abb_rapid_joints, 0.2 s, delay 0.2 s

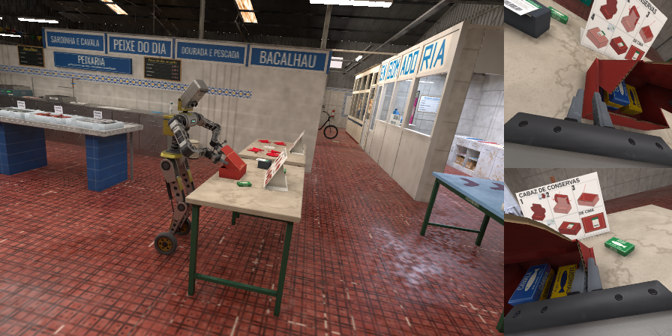R joints 47 40 -94 120 -28 -85 98, 462 -129 128, 95 -4 -31, -4 -100 2, 3. L joints 54 59 -102 130 -18 -61 111, 420 155 112, 84 -22 -50, -10 -96 26, 18. Torso joints 445. Base. Camera 937 -2301 711, -12 96 -26, 98 15 10
T_ROB_R: MoveAbsJ [47.2,40.3,-94.3,119.9,-27.7,-84.5,97.6], vmax, fine, tool0;
T_ROB_R: g_MoveTo 2.5;
T_ROB_L: MoveAbsJ [54.5,58.6,-101.6,130.3,-18.0,-60.6,111.5], vmax, fine, tool0;
T_ROB_L: g_MoveTo 17.6;
Set_torso [444.9];
Set_base [0.0,0.0,0.0];

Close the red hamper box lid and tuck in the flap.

T_ROB_R: MoveAbsJ [47.2,40.2,-94.2,120.0,-27.2,-84.8,97.4], vmax, fine, tool0;
T_ROB_R: g_MoveTo 4.1;
T_ROB_L: MoveAbsJ [65.2,69.2,-101.6,127.2,12.9,-28.6,109.1], vmax, fine, tool0;
T_ROB_L: g_MoveTo 31.8;
Set_base [0.1,0.0,0.0];
